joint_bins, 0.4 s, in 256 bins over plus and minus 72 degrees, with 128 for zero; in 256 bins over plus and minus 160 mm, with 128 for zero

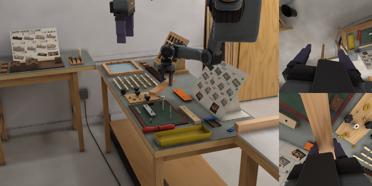R joints 6 5 45 83 -60 -92 -58, 373 -476 128, 0 0 -100, 96 -29 0, 49. L joints 0 135 4 111 -74 43 119, 371 466 632, 0 0 -100, 0 -100 0, 94. Torso joints 781. Base. Camera 62 1597 883, 21 -91 -36, -98 -22 -2

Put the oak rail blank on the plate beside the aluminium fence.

123 120 123 138 142 126 148 108 128 128 128 128 128 128 128 255 128 128 128 128
